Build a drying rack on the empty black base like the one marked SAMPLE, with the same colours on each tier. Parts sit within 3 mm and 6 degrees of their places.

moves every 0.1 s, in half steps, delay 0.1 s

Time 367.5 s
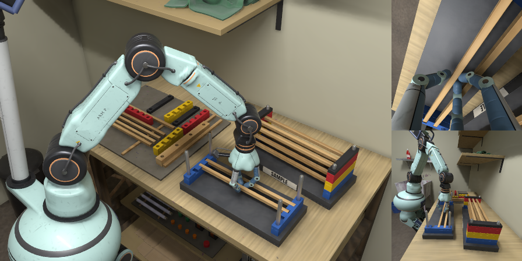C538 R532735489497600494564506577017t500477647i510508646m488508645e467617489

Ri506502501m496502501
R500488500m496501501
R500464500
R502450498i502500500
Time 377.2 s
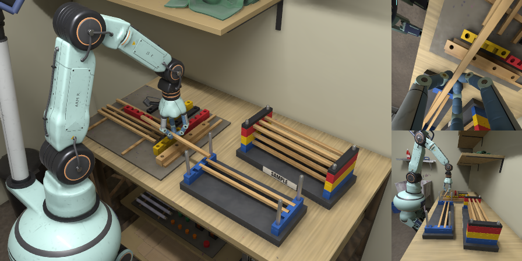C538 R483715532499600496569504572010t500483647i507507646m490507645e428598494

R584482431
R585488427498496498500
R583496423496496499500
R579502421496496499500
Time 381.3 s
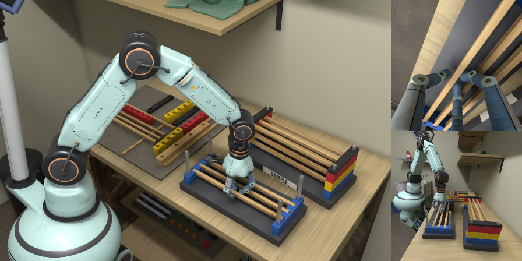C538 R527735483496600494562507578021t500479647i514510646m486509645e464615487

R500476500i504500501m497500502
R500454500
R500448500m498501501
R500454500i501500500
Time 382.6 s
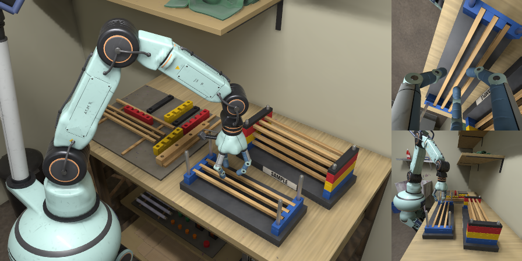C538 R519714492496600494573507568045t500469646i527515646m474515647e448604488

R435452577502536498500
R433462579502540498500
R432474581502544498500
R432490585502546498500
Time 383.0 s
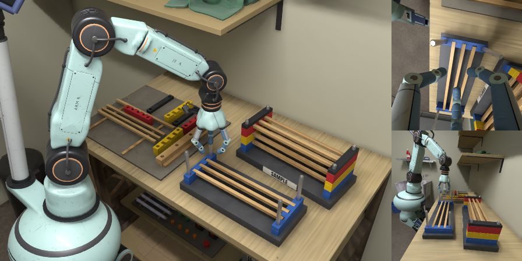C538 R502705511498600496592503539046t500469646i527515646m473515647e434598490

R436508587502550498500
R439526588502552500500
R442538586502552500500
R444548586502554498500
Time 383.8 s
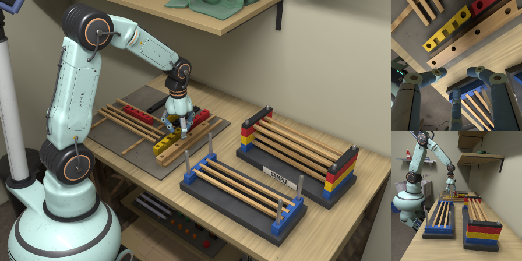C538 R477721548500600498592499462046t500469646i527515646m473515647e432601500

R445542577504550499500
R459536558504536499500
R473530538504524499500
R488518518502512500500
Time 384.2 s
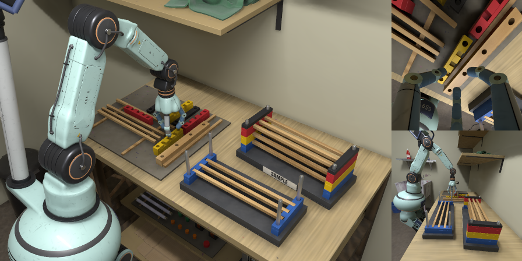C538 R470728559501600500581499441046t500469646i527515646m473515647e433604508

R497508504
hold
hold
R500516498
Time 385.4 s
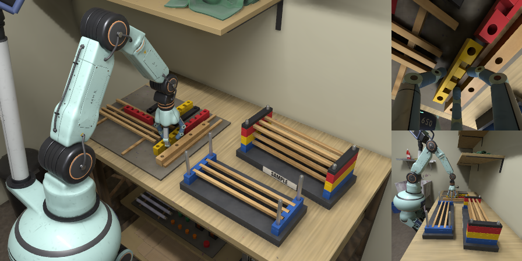C538 R469741559501600501580500440046t500469646i527515646m473515647e438609515

Rt500504500i496498500m504497500
hold
Rt500504500m504497500
Rt500504500i496498500m505498500
Rt500504500i496498500m505498500
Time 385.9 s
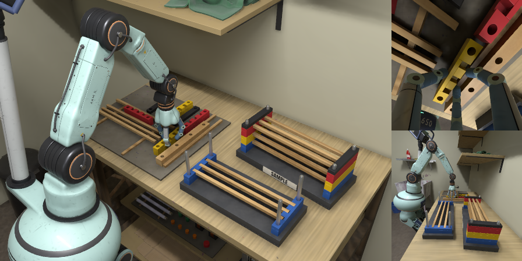C538 R469741559501600501580500440036t500473646i523513646m478512647e438609515

Rt500504500i496498500m505498500
Rt500499500i496498500m500499500
Ri496497500
Ri496497500
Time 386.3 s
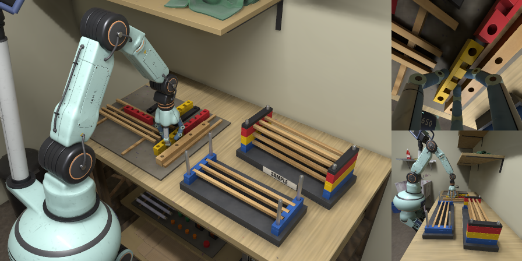C538 R469740559501600501580500440032t500474647i520512647m480512647e438609515

Ri495497500
Ri495497500
Ri495496500
Rt500504499i497497498m504498498
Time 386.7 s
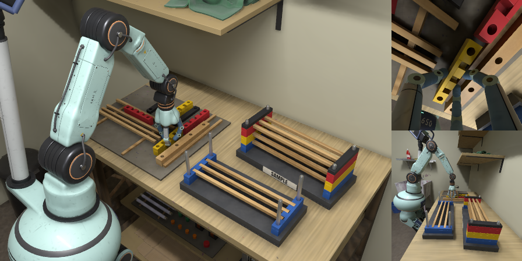C538 R469741559501600501580500440030t500472647i515510648m479512647e438609515

Rt500507498i494495496m509495497
Rt500511496i491493493m512493494
Ri492493495m509494496
R500498500t500511496m505495498
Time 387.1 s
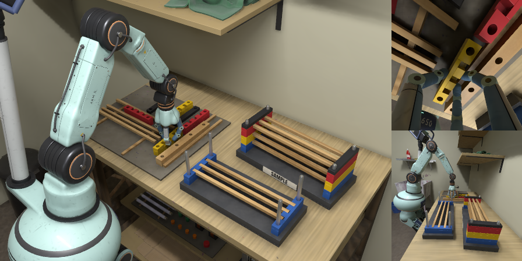C538 R469741559501600501580500440022t500474646i511509645m487509644e438609515

R500486500t500510497i493493497m505495498
R500470500
R500460500
R500456500i496492496m503495497
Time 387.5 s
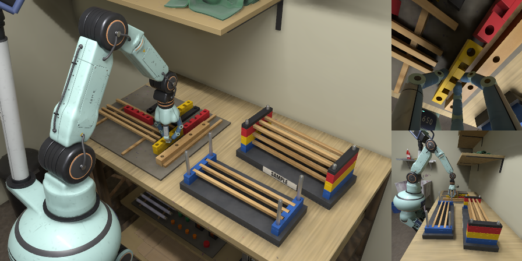C538 R469735559501600501580500440020t500474647i509509645m488509644e436607512

R500464500
R500472500
R500484500
hold
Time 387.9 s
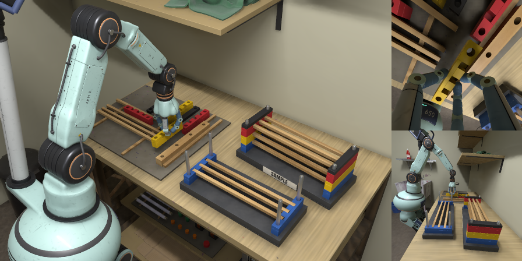C538 R469729559501600501580500440020t500474647i509509644m489509644e433604508

Ri498492497m501495499
hold
R502496498
R506480487500500502500
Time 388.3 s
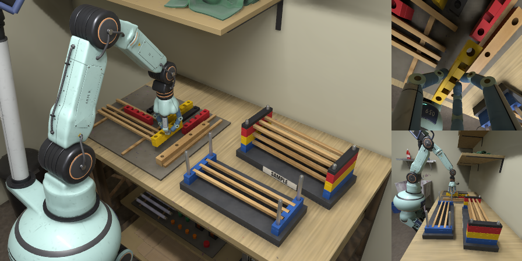C538 R469729559501600501580500440020t500473647i510509644m488509644e433604508

R513462472502500502500
R522446453504500503500
R528434436504502503500
R532428431504502503500t500511496i498491498m501494499
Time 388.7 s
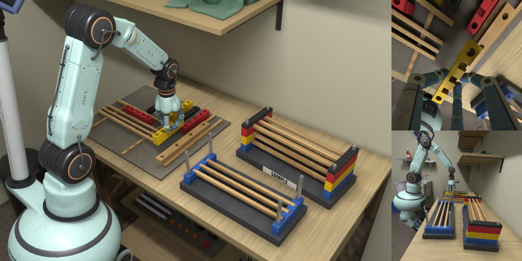C538 R474718549499600504580503440020t500473647i510509644m488509644e429599498

R530426434504504503500
R530428434502502504500
R528432436502500504500
R524446451502500504500
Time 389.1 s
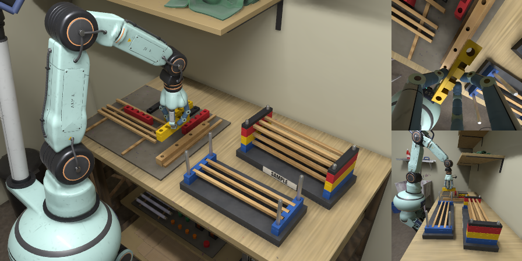C538 R480702535496600507579508439020t500473647i510509645m488508644e421595488

R516462466
R508482485i499491497m500494498
hold
hold
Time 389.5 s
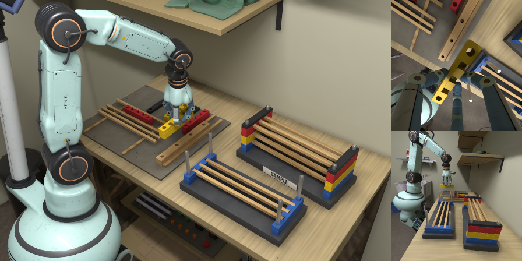C538 R482697530495600508579509439020t500473647i510508645m488508644e419594486

R500500500
R502500498
R513500488
R527500476
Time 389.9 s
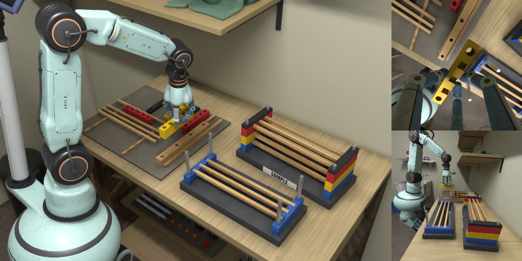C538 R483697530495600508579509439020t500473647i510508645m488508644e419594486

R543500460500502500500
R554500451498502500500
R556500449
R552502451t500512495i500491498m499494499
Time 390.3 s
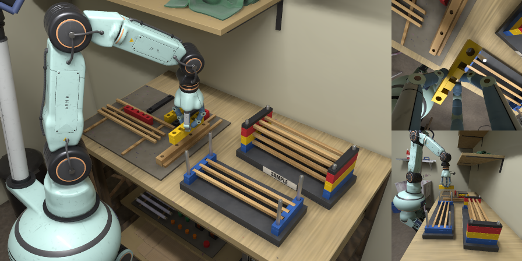C538 R494697520495600507578509438020t500473647i510508645m488508644e424595488

R540504465498502498500
R527508476
R513512488
R503516496
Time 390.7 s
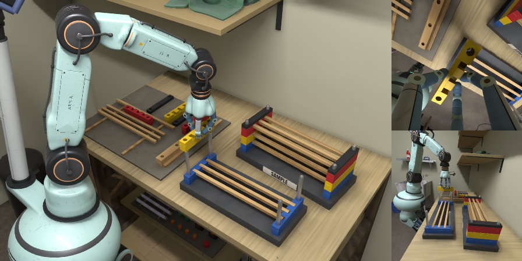C538 R500699514495600506578508437020t500473647i510508645m488508644e429597488

R500520500
R498522500
R498516500
hold
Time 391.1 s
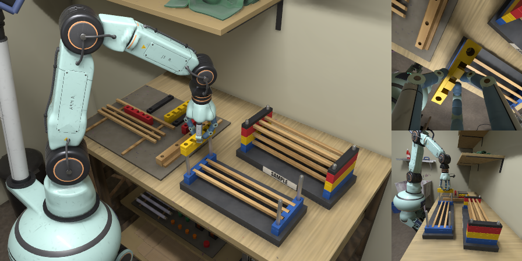C538 R500703514495600506578508437020t500473647i510508645m488508644e430597489

hold
hold
R502522500
R504546499
R506562497
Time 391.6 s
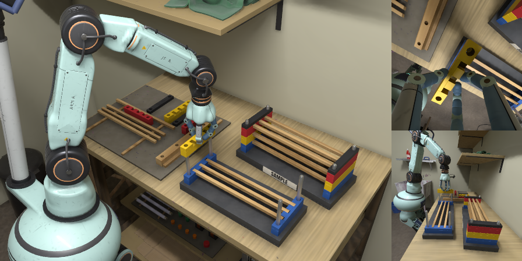C538 R500707514495600506577507437020t500473647i510508645m488508644e433598490

R504566498
R502564498
R502556498
R500544500
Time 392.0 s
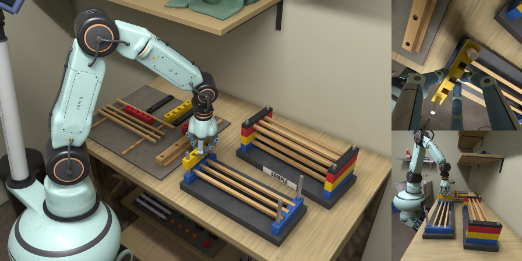C538 R501720513495600506577508437020t500473647i510508645m488508644e441602492

R500534500
R500518500
hold
hold
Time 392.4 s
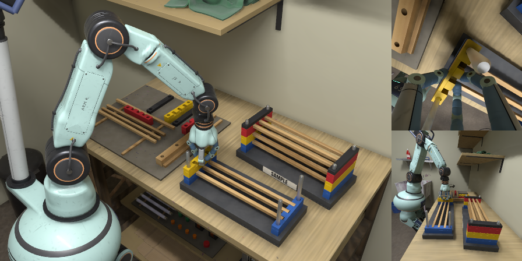C538 R501726513495600506578508437020t500473647i510508645m488508644e444603493

Rt500509497i499495499m499497500
R500502500t500503499i500498500m500499500
Rt500499500i501500500m499500500
Rt500497500i503501500m497501500
Rt500495500i505502500m495502500
Rt500494500i515507501m488506502
Rt500497499
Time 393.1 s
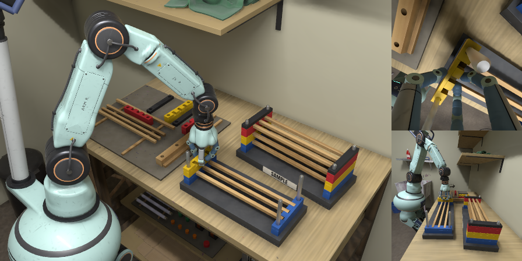C538 R501726513495600506578508437028t500469647i513510645m485510644e444603493

Rt500502500i510504501m492504502
R500498500t500504500
R500486500t500504500m498501501
R500470500
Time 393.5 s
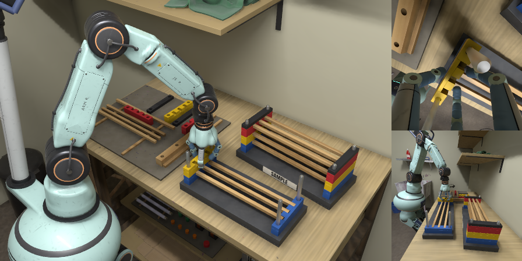C538 R501726513495600506578508437043t500469647i525515646m476514646e443603493

R500458500
R500454500m499500500
R500460500
R500472500
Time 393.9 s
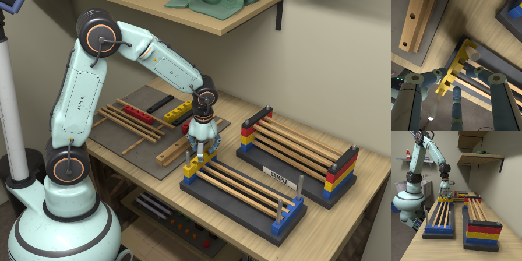C538 R501716513496600506578507437042t500471647i525515646m475515647e438600491

R500484500
hold
hold
hold
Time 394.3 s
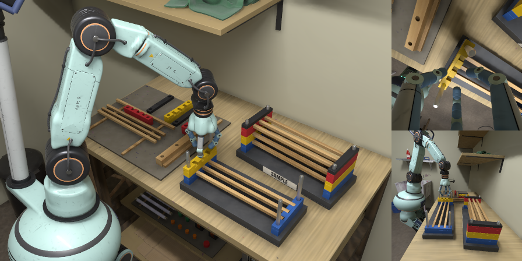C538 R501714513495600506578507437043t500471647i525515646m475515647e436600491

R498478502t500499500i502501500m499501500
R491456507500504500500
R473450526500514498500
R454456548500524498500t500499500m499500500
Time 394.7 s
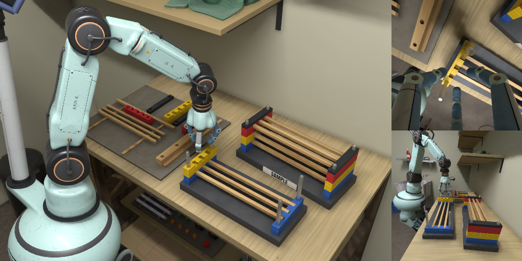C538 R498707516496600506575507434045t500470647i527516646m474516647e431597490

R447480571500524498500
R452510585502520498500
R465526591502514498500
R474532594502508498500
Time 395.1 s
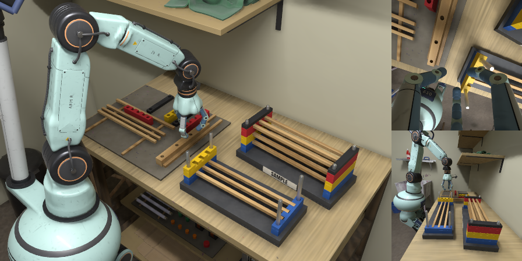C538 R488708536500600507563505423046t500469647i527516646m473515647e426597491

R482532595502502498500
R486534597502498498500
R490534596501494496500
R490532598501492496500
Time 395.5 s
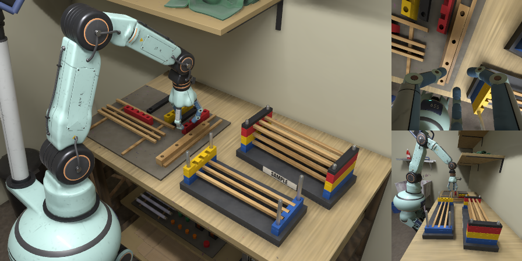C538 R485714554502600507564504424046t500469647i527516646m473515647e433601501

R490530600502492498500
R490528600502492498500
R488528600501492496500
R487526600503492496500
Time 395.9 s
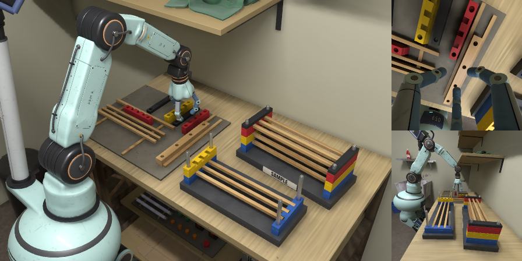C538 R483720576504600507569502427046t500469647i527516646m473515647e438608514

R484522599503492496500
R484520599501492496500
R482520597501492496500
R481522589501494496500
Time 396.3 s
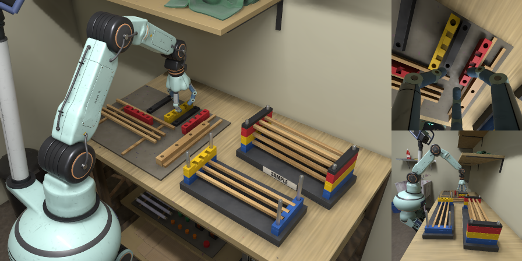C538 R479725600507599508573500432046t500469647i527516646m473515647e439618527

R486522564
R491522539502498498500
R496514517502498500500
hold
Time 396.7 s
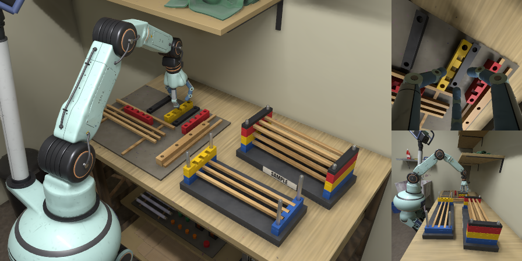C538 R477729607508599508574500433046t500469647i527516646m473515647e440624534

hold
hold
R500500500
R500508500
R500526500
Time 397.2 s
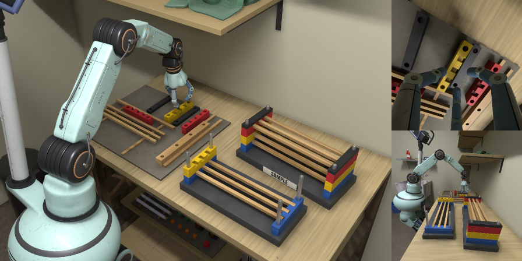C538 R477730607507599509574500433046t500469647i527516646m473515647e440624534

R500538498
R500542500
R500538500
R500534500
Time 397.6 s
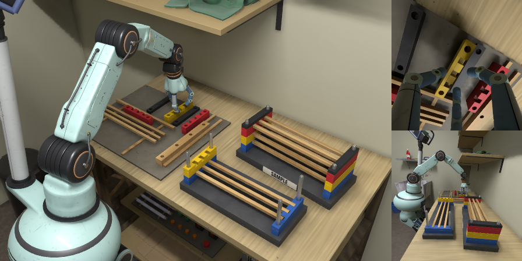C538 R477737607507599508574500433046t500469647i527516646m473515647e441628536

R500522500
hold
R500502498
Rt500505500i497498500m504498500
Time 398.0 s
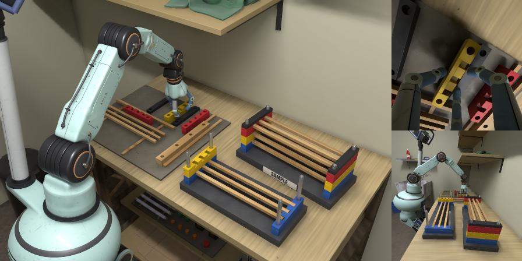C538 R477741607507599509574500433046t500469647i527516646m473515647e442629537

R500500500
Rt500505500i497498500m504498500
Rt500505500i497498500m504497500
Rt500505500i497498500m504497500
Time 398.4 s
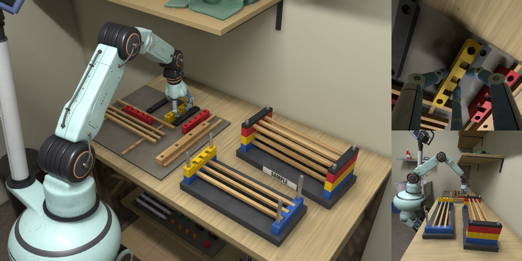C538 R477741607507599509574500433038t500474647i524514646m477513647e442629537

Rt500501500i497498501m505497500
Rt500499500i496498501m500500499
Ri496497500m499500499
Ri495497499
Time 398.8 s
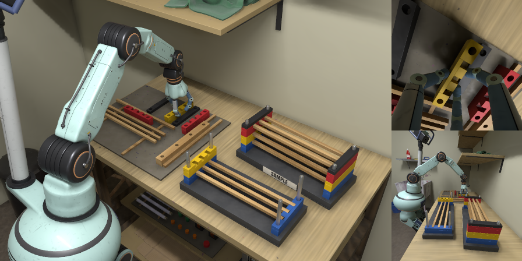C538 R477741607507599509574500433034t500474647i521513647m479512647e442629537

Ri494496499
hold
Rt500505498i497497498m503498499
Rt500509496i495496496m508496497
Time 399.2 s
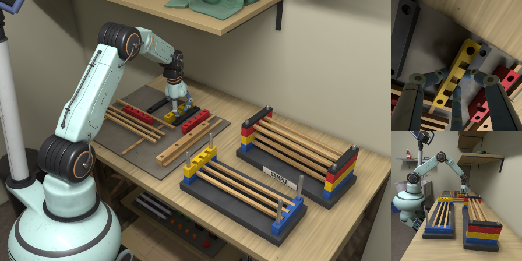C538 R477741607507599509574500433031t500474647i517510647m478513646e442629537

Rt500512496i492494495m511494496
R500498500m508494496
R500486500i493492497m504495498
R500470500i495492497m502494499
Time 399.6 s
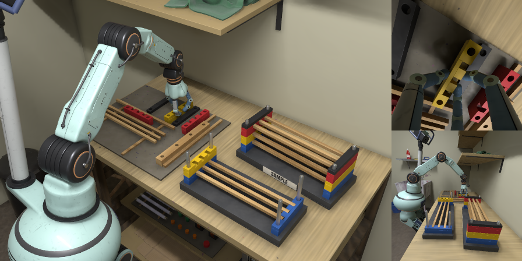C538 R477740607507599509574500433025t500476647i514511645m485511644e441628537

R500460500t500509496i493493496m504495497
R500456500
R500462500
R500470502
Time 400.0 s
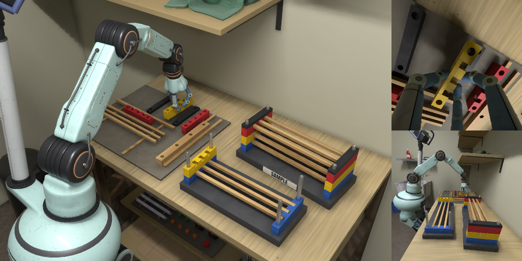C538 R477731607508599509574500433023t500475646i512511645m486511643e440625534

R500484500i496493497m503496499
hold
R500500500
hold
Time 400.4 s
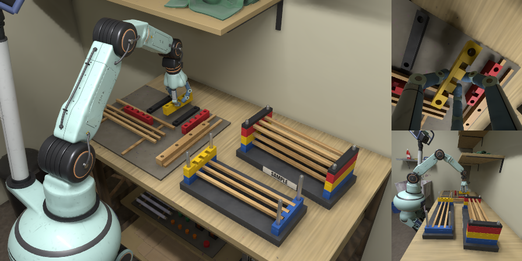C538 R477729607507599509574500433023t500475646i512511645m486511644e440624533

R500498498500498500500
R502486482498488498500
R503472459496476499500i497492497
R502464435494460499500
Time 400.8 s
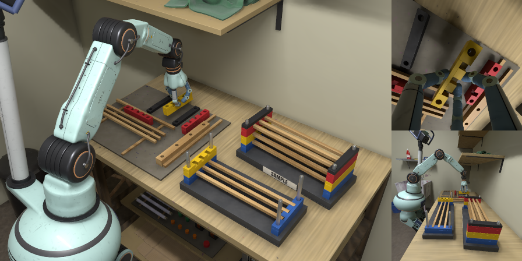C538 R477727603508599508580499440023t500475646i512511645m486511644e439621530

R504462419494448499500
R505464411494446499500
R507466408492444499500
R508468406492442499500i497492497m502495498
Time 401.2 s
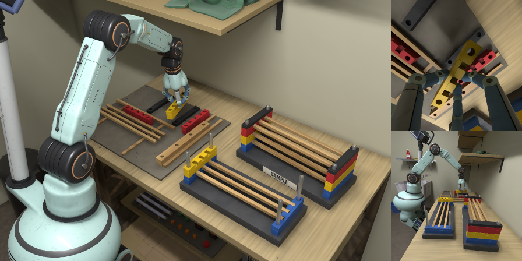C538 R478720587506600506596496471023t500475646i512510645m486511644e436610517

R511468408492444501500
R513468408492444501500
R514466405492442501500i495494497m503496498
R520464405492442501500
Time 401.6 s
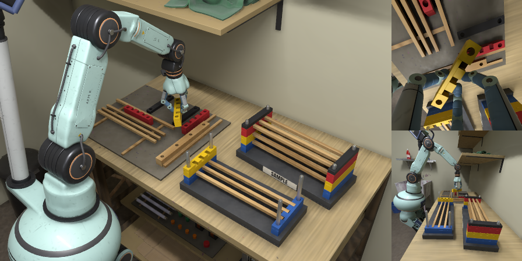C538 R480713566504600504599495514023t500475647i512510645m486510644e432602504

R524464404492444501500
R530462403492442501500
R536462403492442501500
R545464406492444503500
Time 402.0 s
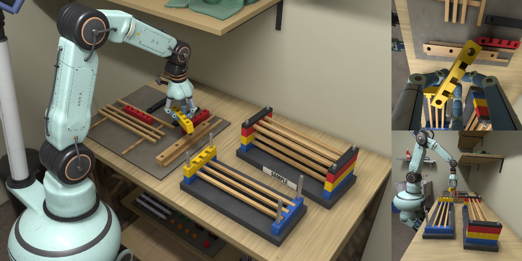C538 R486705545503600501584497554023t500475646i512511645m486511644e427597494

R551466409492444503500
R559468412492442503500
R564472415492442503500
R568476419492442503500
